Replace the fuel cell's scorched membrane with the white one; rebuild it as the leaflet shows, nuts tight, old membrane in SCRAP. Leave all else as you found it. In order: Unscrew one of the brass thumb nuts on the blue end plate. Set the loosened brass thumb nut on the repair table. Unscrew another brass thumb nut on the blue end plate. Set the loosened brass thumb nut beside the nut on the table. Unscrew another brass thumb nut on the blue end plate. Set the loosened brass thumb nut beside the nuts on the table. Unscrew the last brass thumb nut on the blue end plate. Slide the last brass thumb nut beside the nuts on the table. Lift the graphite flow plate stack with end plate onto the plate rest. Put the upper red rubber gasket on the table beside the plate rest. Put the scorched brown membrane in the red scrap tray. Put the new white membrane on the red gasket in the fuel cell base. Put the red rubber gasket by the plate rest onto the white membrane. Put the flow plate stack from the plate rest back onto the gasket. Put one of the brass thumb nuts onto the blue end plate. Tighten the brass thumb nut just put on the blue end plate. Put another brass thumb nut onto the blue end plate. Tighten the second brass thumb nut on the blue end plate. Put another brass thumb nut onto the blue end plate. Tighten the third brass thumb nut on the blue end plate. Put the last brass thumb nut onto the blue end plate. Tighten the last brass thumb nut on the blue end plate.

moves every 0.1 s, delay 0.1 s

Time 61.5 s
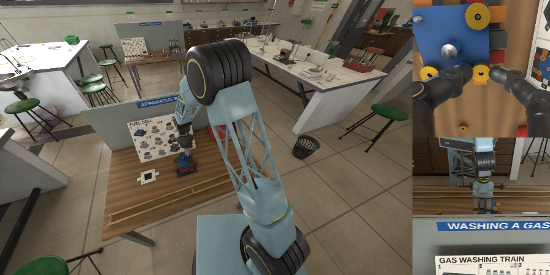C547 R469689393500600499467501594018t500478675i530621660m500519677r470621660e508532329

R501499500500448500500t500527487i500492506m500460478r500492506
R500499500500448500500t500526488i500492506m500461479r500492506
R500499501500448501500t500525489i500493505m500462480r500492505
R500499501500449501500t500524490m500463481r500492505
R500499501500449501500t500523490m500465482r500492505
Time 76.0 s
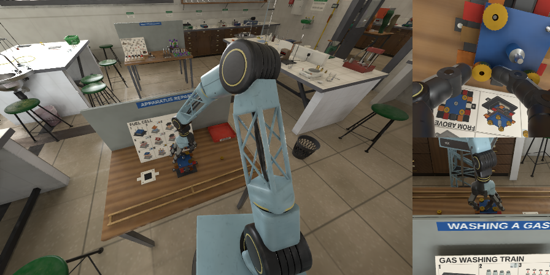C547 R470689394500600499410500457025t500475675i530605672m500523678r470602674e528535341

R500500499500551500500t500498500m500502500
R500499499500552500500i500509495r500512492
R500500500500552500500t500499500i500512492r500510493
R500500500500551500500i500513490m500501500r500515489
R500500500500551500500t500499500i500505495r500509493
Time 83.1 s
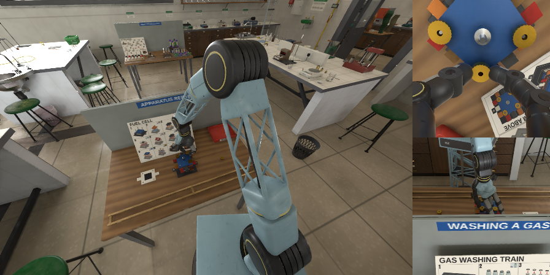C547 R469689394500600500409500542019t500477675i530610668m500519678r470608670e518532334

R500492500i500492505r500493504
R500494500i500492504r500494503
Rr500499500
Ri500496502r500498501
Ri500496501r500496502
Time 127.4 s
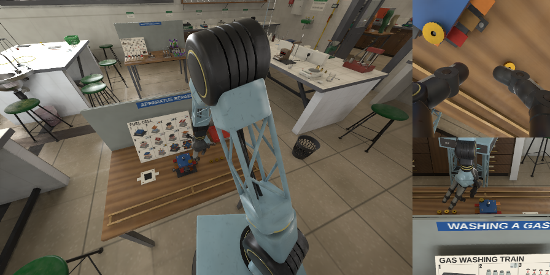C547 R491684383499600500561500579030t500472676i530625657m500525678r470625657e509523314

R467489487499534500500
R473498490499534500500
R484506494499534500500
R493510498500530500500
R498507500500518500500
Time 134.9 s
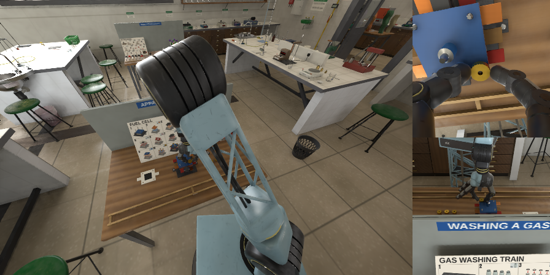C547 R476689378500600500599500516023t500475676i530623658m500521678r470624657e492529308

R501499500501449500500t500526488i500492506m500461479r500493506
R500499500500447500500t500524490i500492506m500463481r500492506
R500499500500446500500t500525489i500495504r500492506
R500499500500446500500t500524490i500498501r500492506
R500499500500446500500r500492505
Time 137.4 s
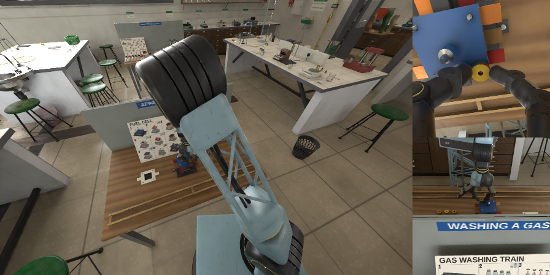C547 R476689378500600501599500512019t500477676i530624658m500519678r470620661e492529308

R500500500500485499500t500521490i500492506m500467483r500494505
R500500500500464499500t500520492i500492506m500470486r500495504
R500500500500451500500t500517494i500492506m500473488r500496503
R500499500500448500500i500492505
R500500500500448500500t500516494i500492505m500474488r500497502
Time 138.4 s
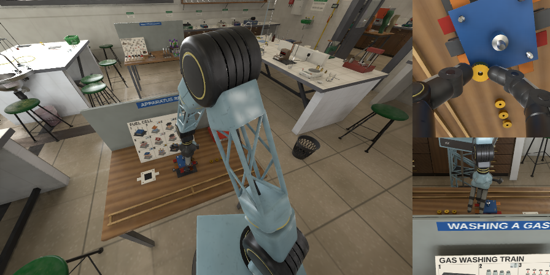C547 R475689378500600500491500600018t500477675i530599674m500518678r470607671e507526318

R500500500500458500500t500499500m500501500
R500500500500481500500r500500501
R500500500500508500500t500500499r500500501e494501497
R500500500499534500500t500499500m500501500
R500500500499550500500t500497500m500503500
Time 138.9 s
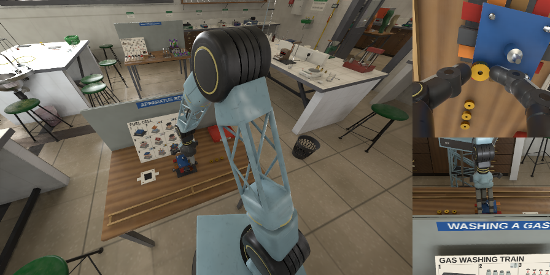C547 R475689378500600500457500590022t500475675i530605671m500520678r470608670e512526321

R501500500500554500500t500496500m500504499
R501500500500554500500
R501500500500554500500t500499500i500504497m500503500r500504497
R500500500500554500500i500511492r500510493
R500500500500554500500i500514490r500513490
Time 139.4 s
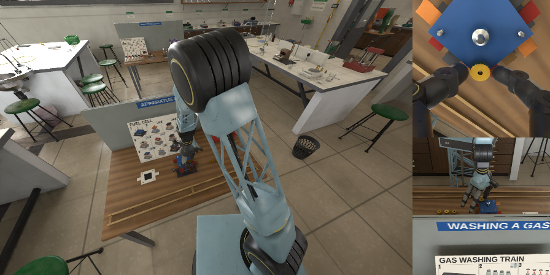C547 R476689378500600500554500584030t500472675i530607670m500525677r470609669e502527315

R500500500500553500500t500502501i500516488m500498501r500513489
R501500500500552500500t500503500m500496500r500508493
R501500499500541500500t500504500m500495500
R500500500501520499500t500505500m500496500
R500500500501495499500m500497500
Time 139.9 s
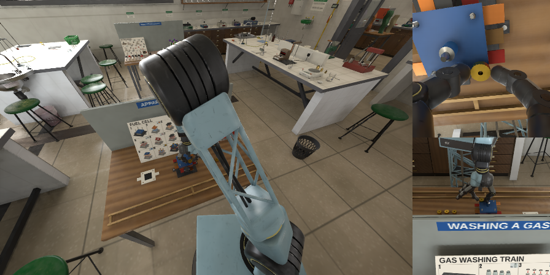C547 R476689378499600500599501517025t500474676i530624657m500522678r470621660e493529309

R500500500500470500500t500510496i500497502m500483493r500501499e509498506
R501500500500454500500t500522491i500493506m500464482r500497503
R500500500500448500500t500527487i500493506m500459476r500492506
R500499500500448500500t500523490i500492506m500466482r500490508
R500499500500447500500i500492506m500466483
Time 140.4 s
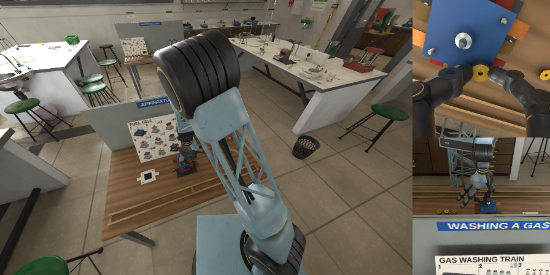C547 R476689378500600500569500572017t500478675i530619662m500518677r470617663e497527312

R500499500500446500500t500521491i500492506m500467484r500492505
R500499500500446500500i500492505r500493504
R500499500500447500500t500514495i500496502m500478491r500498501
R500499500500447500500t500503499i500502498m500494498r500503498
R500499500500453500500t500499500i500506496m500501500r500503499
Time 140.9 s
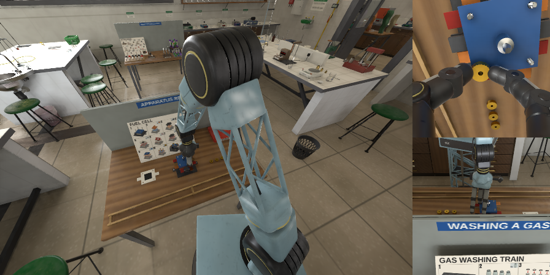C547 R475689378500600500477500597018t500478675i530608669m500519677r470608669e508526318

R500500500500474500500r500503498
R500500500500499500500r500502499
R500500500500527500500t500499500m500500499r500502499
R500500500500546501500t500497500m500502500
R500500500500554501500
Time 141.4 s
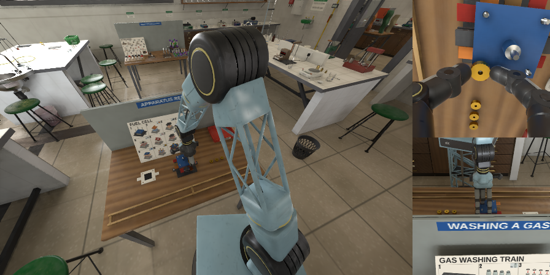C547 R475689378500600500470500595023t500475675i530614665m500521677r470614666e511526320

R501500500499555500500t500498499m500502499
R501500500499554500500i500502499m500502500r500502498
R500500500500553500500t500500501i500506496m500503500r500506495
R500500500501554500500t500500501i500508494r500510492
R500500500500553500500t500500501i500508493m500500501r500514489
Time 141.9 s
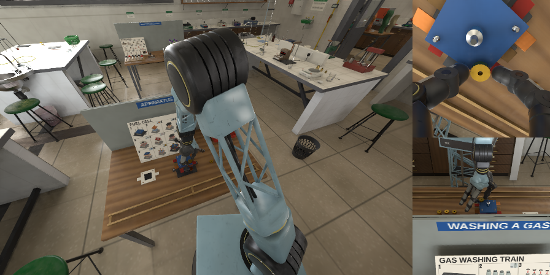C547 R476689378500600500565500576028t500472675i530618663m500524677r470612668e501527314

R500500500500552500500t500503501i500506495m500497501
R501500500500546500500t500504500e478506486
R501500499500527500500t500505500m500495500
R500500500500503500500t500504499m500494498r500500499
R501500501500477499500t500513495i500496503m500478491r500496503
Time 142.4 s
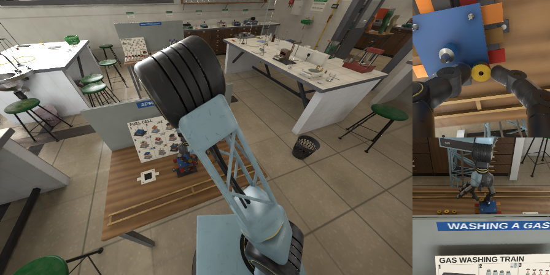C547 R476689378500600500599500513023t500475676i530625657m500522678r470625657e492529308

R500500500501458499500t500523490i500493506m500465482r500493506
R500499500500449500500t500525488i500492507m500464481r500492506
R500499500500448500500t500525489i500492506m500465482r500492506
R500499500500447500500t500524490i500492506m500466483r500492506
R500499500500446500500i500492506r500492505
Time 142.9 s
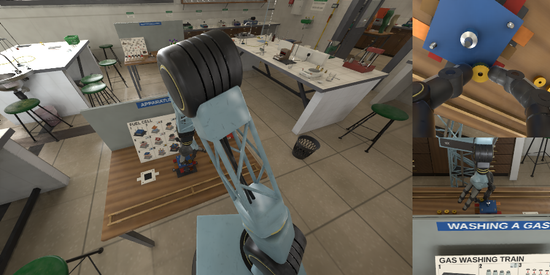C547 R475689378500600500559499581018t500477675i530615665m500518677r470615664e499527312

R501499500500446500500t500523490i500492505r500492505
R500499500500447500500t500518493i500494504m500473488
R500499500500447500500t500507498i500500499m500489497r500502499
R500499500500449500500t500499500i500506496m500499500r500505497
R500499500499467500500m500501500
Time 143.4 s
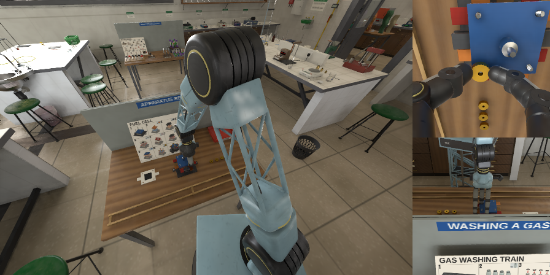C547 R475689378500600501464499593019t500477675i530608670m500519677r470608669e509526319

R500500501499491500500r500503498
R500500500500519501500t500500499m500500499
R500500500500542501500t500498499m500502499
R500500500500553500500m500503499
R500500500500554500500t500498500
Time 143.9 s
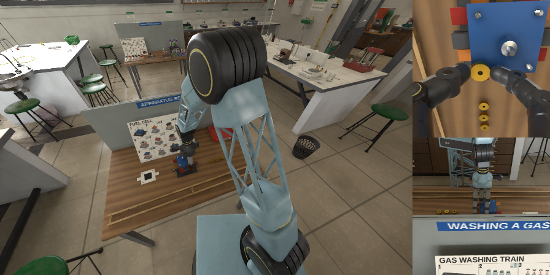C547 R475689378500600500484500599024t500474675i530613666m500522677r470612666e510526320

R501500499500554500500t500499500m500501500
R502500499500554500500i500504497m500502501r500505497
R500500500500554500500t500499501i500508494m500502501r500508494
R500500500500553500500i500511491m500502501r500511491
R501500500500552500500t500503501m500498501
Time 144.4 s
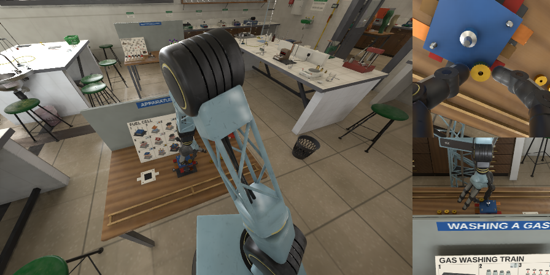C547 R476689378500600500575500566029t500472675i530618663m500524677r470618663e500527313

R501500500500550500500m500497501
R500500500500534500500t500504500m500496500e483505489
R500500500500514500500t500502499m500497499
Rt500511496i500500499m500483493r500497503
Rt500522491i500497503m500467484r500495505
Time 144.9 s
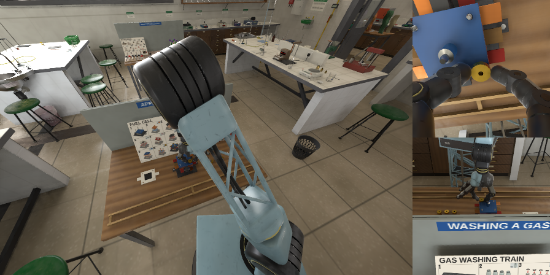C547 R476689378500600500599500511023t500475676i530622659m500522678r470624657e491529307

R500500500500498500500t500532484i500493505m500455473r500493506
R500499500500482500500t500531485i500493506m500457474r500492506
R500499500500462500500t500530486i500492506m500458476r500492506
R500499500501450500500t500528487i500492505r500492506
R500499500501448500500i500493505m500459477r500492505
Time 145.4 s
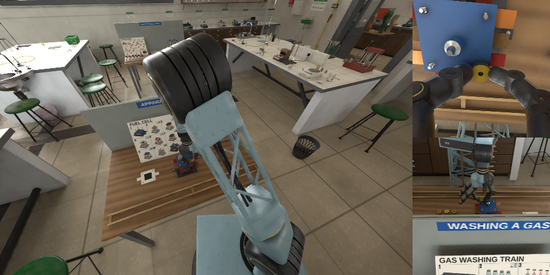C547 R476689378500600500589500546017t500478674i530612667m500519677r470614665e494528309

R500499500500448500500i500494504r500492505
R500499500500447500500t500527488i500494504m500460478r500492505
R500499500500446500500i500497501r500492505
R500499500500446500500t500525489m500462480r500492504
R500499500500446500500t500512495i500502499m500481492r500499500
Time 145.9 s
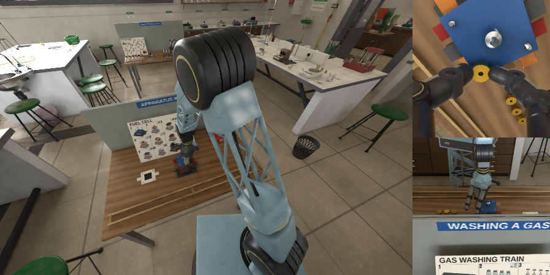C547 R475689378500600501509499600018t500478674i530603673m500519677r470602673e505526316

R500499500500446500500t500500499m500499500r500505497
R500499501500460500500t500499500m500501500
hold
R500500500499512500500t500501500
R500500500499537500500t500500499m500501500
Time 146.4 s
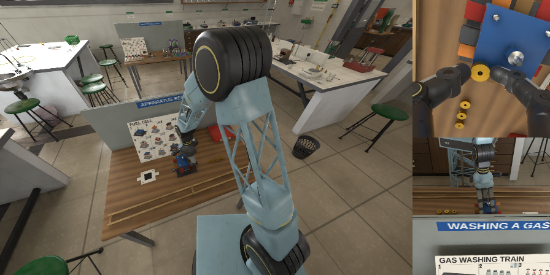C547 R475689378500600500448500585023t500475675i530606672m500521677r470605671e513526321

R500500500500550500500
R500500500500554500500t500499500
R501500500500555500500t500499500
R501500500500554500500
R500500499500554500500
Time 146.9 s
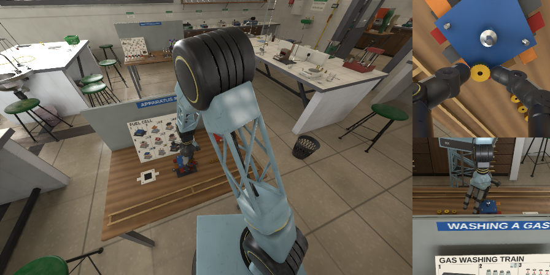C547 R476689378500600500538500593025t500474675i530606672m500522677r470606671e504526316

R500500500500554500500t500498501i500508495m500502501r500511493
R500500500500553500500t500501501i500519485m500498501r500519486e476505485
R501500500500551500500t500502501m500501501
R501500499500539500500t500503501m500501500
R501500500501518500500t500504500
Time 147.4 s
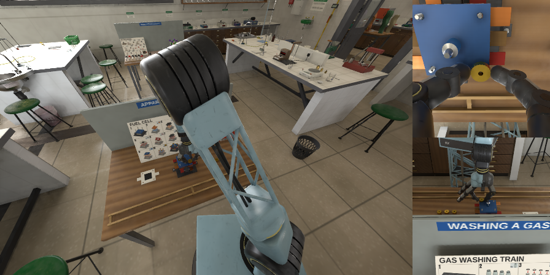C547 R476689378500600500598500521024t500474676i530622659m500522678r470622659e493529309

R500500500501492499500t500506498i500501500m500489496r500501500
R500500500500467499500t500519492i500494505m500468486r500494505
R501500501500453500500t500530485i500493506m500454474r500493506
R500499501500449500500t500529485i500490508m500455474r500490508
R500499500500448500500t500528487i500493505m500459478r500493505
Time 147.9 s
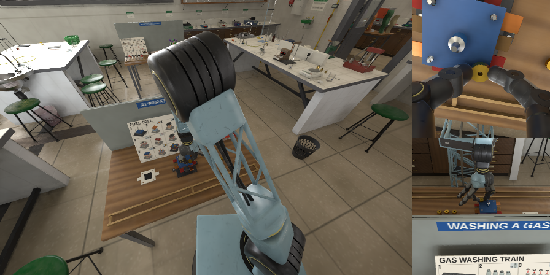C547 R476690378500600500581500558017t500477675i530616665m500518676r470616664e495528310

R499499500500447500500t500525489i500495503m500463481r500495503
R500499500500446500500t500523490i500498501m500464482r500498501
R500499500500446500500t500522491i500501499m500465483r500501499
R500499500499446500500t500514495i500503498m500478491r500503498
R500499500499447500500t500502499i500503498m500496499r500503498
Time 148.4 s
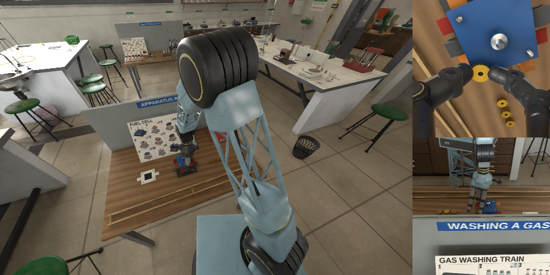C547 R476689378501600501495499600017t500478675i530603673m500518677r470604673e506526317

R500499500500455500500t500500499m500501500
R500499500500476500500t500500499
R500500500499502501500t500500499
R500500500499529501500m500500499
R500500500500547500500t500498500m500502500
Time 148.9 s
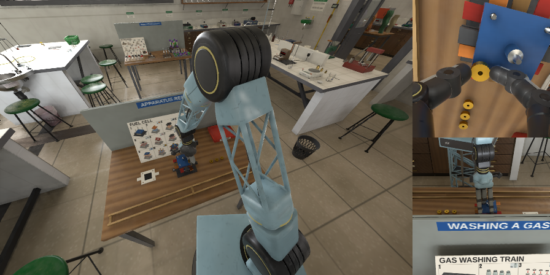C547 R475689378500600500455500589022t500475675i530603673m500520677r470603673e513526321

R500500499500554500500t500498500
R500500500500555500500t500498500m500502500
R501500500500555500500t500499500
R500500500500554500500i500509494m500502500r500509494
R500500500500554500500t500500501i500515489m500502501r500515489
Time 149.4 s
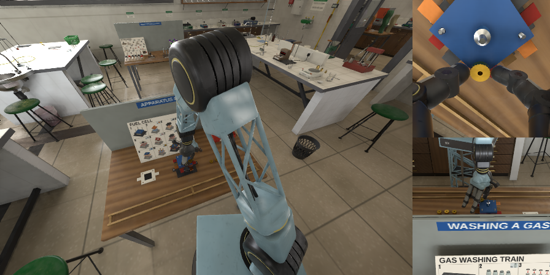C547 R476689378500600500550500586027t500473675i530603673m500523677r470603673e503526315

R501500500500553500500i500521484m500499501r500521484e476505485
R501500499500552500500t500503501m500496501
R500500499500545500500t500504501m500495500
R500500501500525500500t500504500
R500500501500500500500t500507498i500502498m500488496r500501499
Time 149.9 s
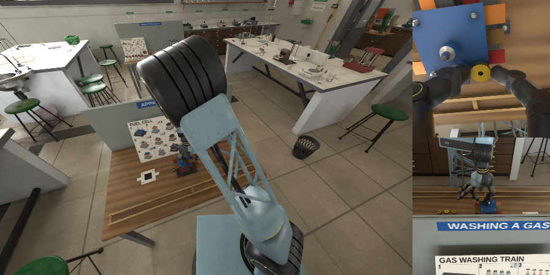C547 R476689378500600500599500514024t500475676i530623659m500522679r470624658e492529308

R501500500501474500500t500517493i500498502m500471487r500496503
R500500500501456500500t500523490i500493506m500463481r500492507
R500499500500449500500t500520491i500491507m500469484
R500499499500448499500t500519493i500490508m500472488r500492506
R500499499500447500500t500517494i500492506m500474489r500492506
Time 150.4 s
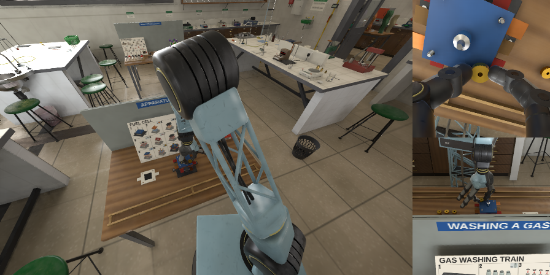C547 R476690378500600500572500569018t500477675i530616665m500518677r470618663e497528311

R500499499500447500500i500493505r500492506
R501499500500446500500t500516494i500496502m500475489r500492505
R501499500500446500500t500512496i500499501m500481493r500495503
R501499500500446500500t500504499i500502498m500493498r500501499
R500499500500450500500t500499500i500503498m500501500r500506496
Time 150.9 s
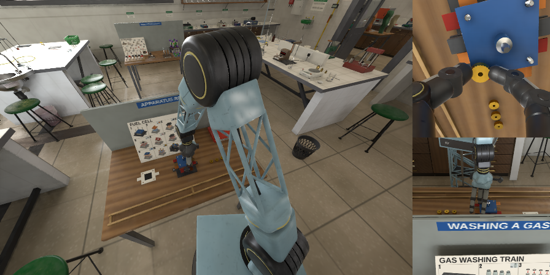C547 R475690378500600501481499598019t500477675i530609670m500519678r470606671e508526318

R500500500499470500500
R500500500499494500500i500501500
R500500500500522500500t500499500m500501500
R501500500500543500500t500497500i500501500m500503500
R500500500500553500500t500496500m500504500
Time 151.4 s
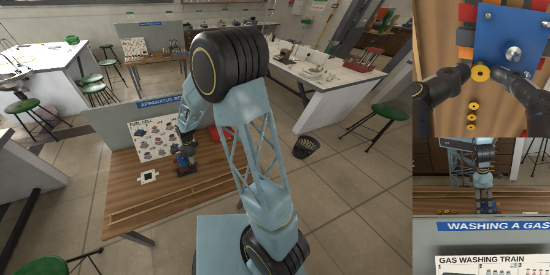C547 R475689378500600500466500594024t500474676i530611668m500521678r470612667e511526321

R500500500500554500500t500496499
R501500500500554500500t500499500i500505496m500503500r500505496
R501500500500554500500i500510492r500508493
R500500500500554500500r500510492
R500500500500553500500i500513489m500498500r500509493e477504484
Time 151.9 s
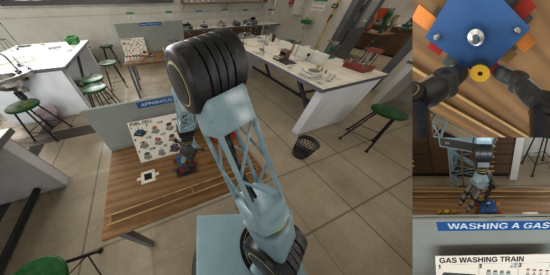C547 R476690378500600500562500579031t500471676i530613667m500525678r470617663e501527314

R501500500500552500500t500504500m500495500
R500500499500549500500t500505500
R500500500501532500500m500496500
R500500500501512500500t500502500m500499500
Rt500510496i500503497m500481493r500498501
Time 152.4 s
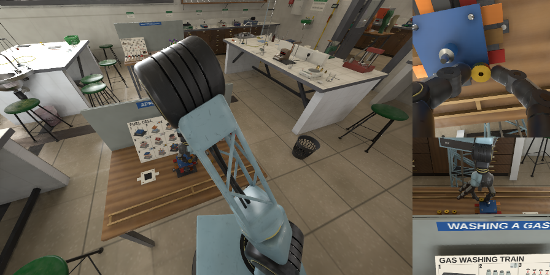C547 R476689378500600500599500512023t500475676i530620661m500522679r470625657e491529308

Rt500522490i500499501m500464482r500495504
R500499500500497500500t500526488i500495504m500460478r500493506
R500499500500480500500t500519492i500493506m500469485r500492506
R500499500500460500500t500516494i500492506m500474489r500492506
R500499500500450500500t500513496i500493505m500479492r500492506
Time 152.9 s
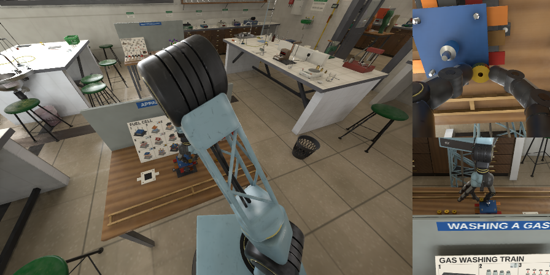C547 R476690378500600500595500531018t500477675i530615665m500519677r470616664e492529308

R500499500500449500500t500511497m500481493r500492505
R500499500500449500500t500510497i500498501m500483494r500492505
R500499500500448500500m500483494r500492505
R500499500500448500500t500510497m500484494r500492505
R500499500500447500500t500509497i500505497m500485494r500492504
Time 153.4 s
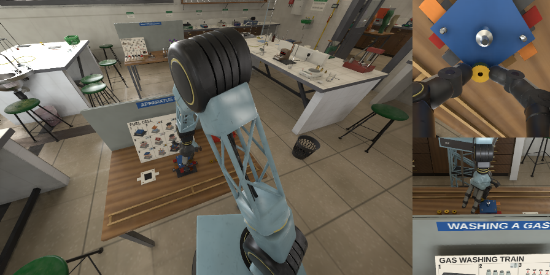C547 R475689378500600500528499596019t500477675i530604673m500519678r470605671e503526315

R500500500500446500500t500504499i500503498m500493498r500498501
R500500500500446500500t500501500i500501499m500500501r500505497
R500499500500461500500t500499500m500501500
R500500500499483500500
R500500500499511500500t500499499m500501499
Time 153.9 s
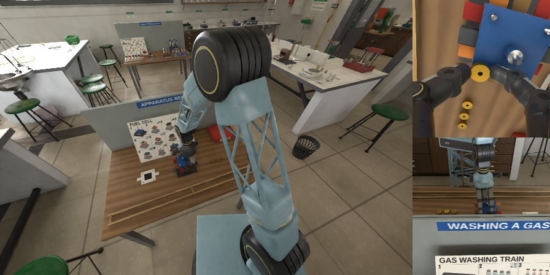C547 R475689378500600501447500585023t500475676i530600675m500521679r470605671e512526321

R501500500500536500500t500499499i500506496m500502499r500502499
R501500500500551500500t500497500m500504500
R500500500500555500500t500497500m500503500
R500500500500554500500i500516490m500503500r500508494
R500500499500553500500t500499500i500514491m500502500r500512491
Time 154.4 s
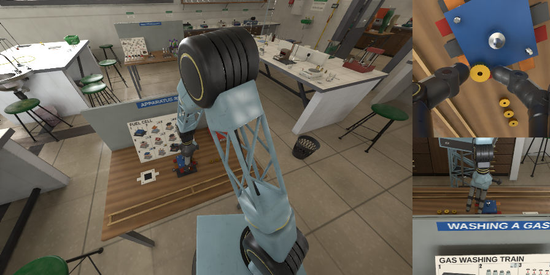C547 R475689378500600500518500598028t500472675i530600675m500524678r470608670e506526317

R501500500500554500500i500519486r500514490e477503485
R501500500500554500500t500499500i500517486r500512491
R500500500500553500500t500503500m500496500
R501500500500552500500t500504500m500495500
R500500500500539500500
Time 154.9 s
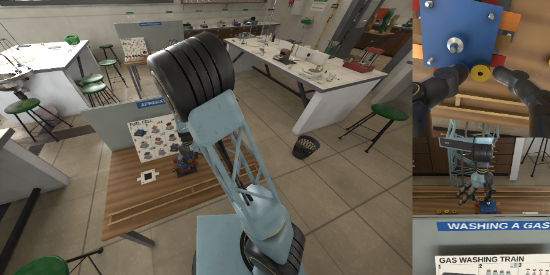C547 R476689378500600500593500537028t500472675i530618663m500524678r470624657e495528310

R500500500501518500500t500504500m500496500
R501500500501492500500t500504500m500498500
R501500500500467500500t500502499i500505496m500495498r500499500
R500500500500453499500t500505498i500501499m500490496r500496504
R500500500500449499500t500508497i500496503m500486495r500492506
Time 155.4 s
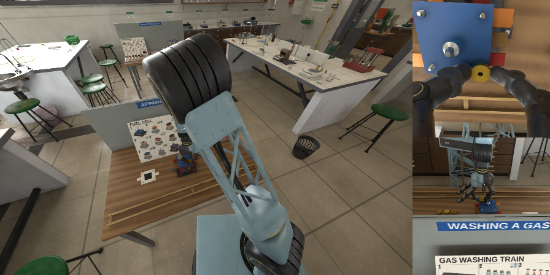C547 R476689378500600500591500542021t500476676i530620661m500520678r470623658e494528309

R500499500500448500500i500492506r500492506
R500499500500447500500i500493505r500492506
R500499500500446500500t500508498i500496503r500492506
R500500500500446500500r500492505
R500500500500447500500t500505499i500501499m500492498r500497502
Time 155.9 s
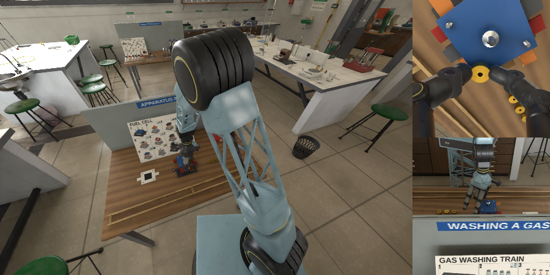C547 R475689378501600500524499597019t500476675i530608671m500519677r470614666e504526316

R500499500500447500500t500501500m500499500r500503497
R500499500499455500500t500499500m500501500r500506496
R500500500499476500500i500499501
R500500500500502500500t500499499i500497502m500500499
R500500500500529500500t500499499i500498502m500501499
